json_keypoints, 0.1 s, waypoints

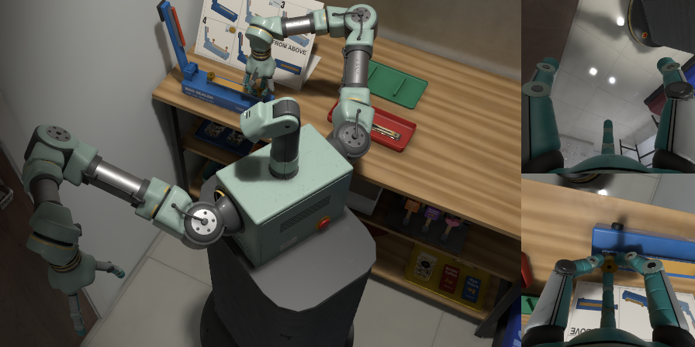R 472 -247 884, 0 0 -100, 99 15 0, 20, tips 0 -15 146, 16 10 145, -18 10 146. L 47 503 1051, 0 0 -100, 0 -100 0, 142, tips 0 82 147, 71 -41 147, -71 -41 147. Camera -587 496 2187, 49 -34 -80, -57 -82 1
{"right": {"points": [471.9, -246.5, 1004.5, 451.9, -249.5, 884.5, 491.7, -243.6, 884.5], "thumb": [0.0, -15.2, 146.4], "index": [15.5, 10.0, 145.3], "middle": [-18.0, 10.3, 146.1]}, "left": {"points": [47.4, 503.6, 1170.8, 47.1, 422.4, 1051.0, 47.1, 584.5, 1050.7], "thumb": [0.0, 82.0, 146.6], "index": [71.1, -41.0, 146.5], "middle": [-71.1, -41.0, 146.5]}}

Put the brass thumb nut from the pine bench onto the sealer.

{"right": {"points": [472.0, -246.3, 1001.9, 458.8, -244.4, 882.0, 484.9, -248.2, 881.9], "thumb": [-2.0, -0.2, 138.4], "index": [-2.1, 0.5, 135.4], "middle": [2.1, -1.6, 134.9]}, "left": {"points": [47.4, 503.1, 1171.1, 48.4, 421.8, 1051.3, 45.8, 583.8, 1051.0]}}
